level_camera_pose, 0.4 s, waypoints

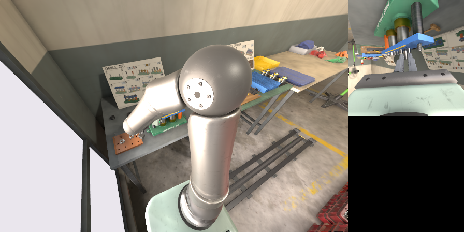R -85 462 469, 32 50 81, -93 0 38, 10. Base. Head -22 46. Camera 598, 0 72 69, 100 0 0
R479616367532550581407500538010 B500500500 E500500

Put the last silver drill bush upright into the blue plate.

R478617368532550580407500538000
